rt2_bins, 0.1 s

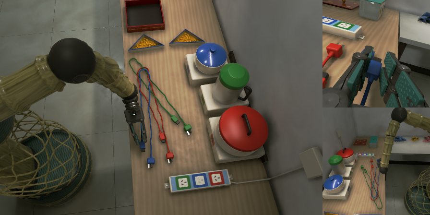R 683 -274 80, -4 -94 -34, -99 8 -10, 23. Camera 661 -609 1092, 14 41 -90, 95 -32 1

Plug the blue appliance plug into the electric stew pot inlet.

0 128 128 132 128 128 128 255
